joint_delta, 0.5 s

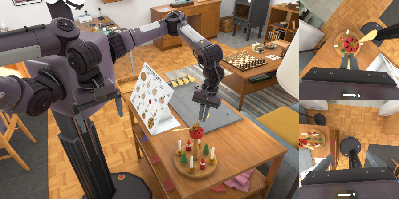R joints 163 47 -116 138 -76 54 -154, 292 -164 1242, 0 0 -100, -50 -87 0, 110. L joints 106 45 -114 92 -69 24 -135, 508 196 1036, -8 -25 -96, -100 7 7, 8. Torso joints 814. Base. Camera 690 -515 1651, -43 70 -57, 88 47 -9

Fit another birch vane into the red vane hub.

L490489499510513477500501 B500500500
